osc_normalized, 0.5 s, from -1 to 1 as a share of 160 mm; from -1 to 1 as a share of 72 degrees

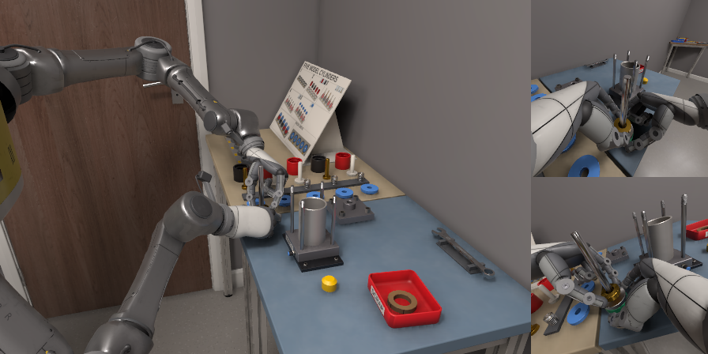R 618 51 16, 31 75 -59, 92 -38 0, 27, tips 14 20 134, 17 78 135, 7 48 68, -11 47 60. L 623 58 50, -34 -51 -79, -83 56 -1, 17, tips 15 -26 134, 17 -71 135, 7 -48 68, -11 -46 61. Base. Camera 444 -741 500, 21 89 -42, 97 -24 -2

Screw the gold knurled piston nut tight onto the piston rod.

[0.001, 0.002, -0.001, 0.000, 0.000, 0.000, 0.78, 0.000, 0.000, 0.000, 0.000, 0.000, 0.000, 0.000, 0.000, 0.000, 0.000, 0.000, 0.000, -0.004, -0.015, 0.001, -0.001, 0.003, -0.323, 0.97, 0.000, 0.000, 0.000, 0.001, -0.007, 0.004, 0.000, 0.000, 0.000, 0.000, 0.000, 0.000, 0.000, 0.000, 0.000]
